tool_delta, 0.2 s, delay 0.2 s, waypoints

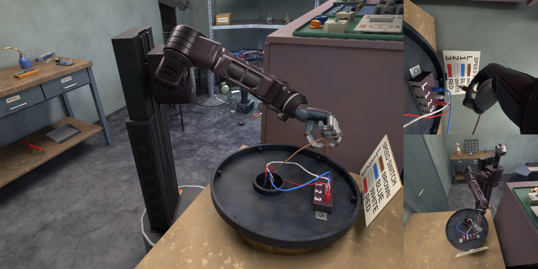R 268 377 541, -1 59 -80, 96 -22 -17, 1, tips 15 28 90, 16 46 92, 6 37 55, -8 35 50, -18 34 45. Base. Camera 575, -4 51 86, 100 7 0

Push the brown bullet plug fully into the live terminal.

R536503531493489478499t500504498i501496498m500500500r500500500l500500500 B500500500
